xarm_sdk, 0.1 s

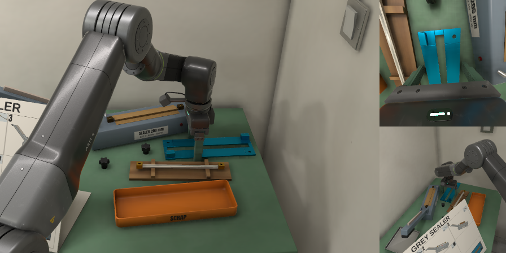R 747 -39 14, 0 0 -100, 86 52 0, 95. Base. Camera -238 -389 780, 78 29 -56, 38 -92 5
arm.set_servo_cartesian([747.2, -39.1, 13.7, 179.9, -0.2, 121.0])
arm.set_gripper_position(737)
base.move(0.0, 0.0, 0.0)

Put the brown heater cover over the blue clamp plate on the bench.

arm.set_servo_cartesian([747.0, -38.4, 19.7, 179.9, -0.2, 121.0])
